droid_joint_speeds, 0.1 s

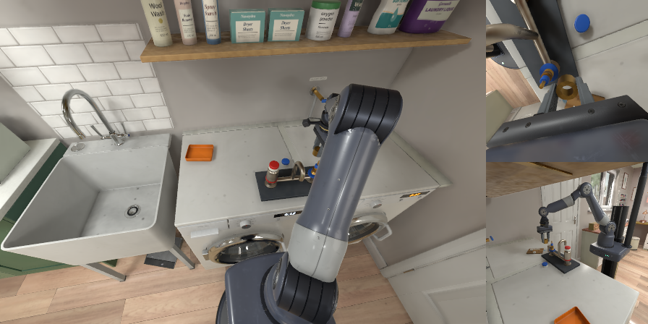R joints 31 45 65 0 69 -117, 525 -279 159, -1 0 -100, 100 -6 -1, 37. Torso joints 548. Camera 19 139 722, 66 -11 -75, -17 -99 0

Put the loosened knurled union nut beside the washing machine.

[-0.06, 0.49, -0.48, 0.01, -0.02, 1.93, 0.76, 0.000]
